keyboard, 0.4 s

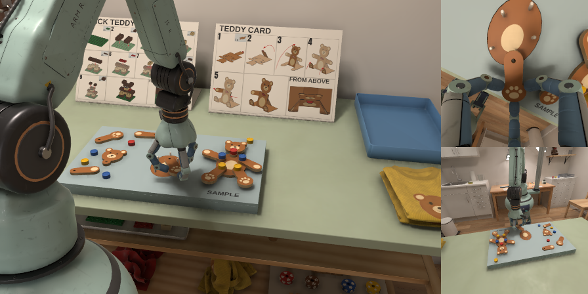R -98 594 877, -1 100 1, 99 1 -10, 36, tips 0 -27 132, 22 13 132, -23 13 132. Base. Camera 657, 1 51 86, 100 -1 0

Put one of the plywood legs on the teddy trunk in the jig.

> a2 f7 s19 e5 x15
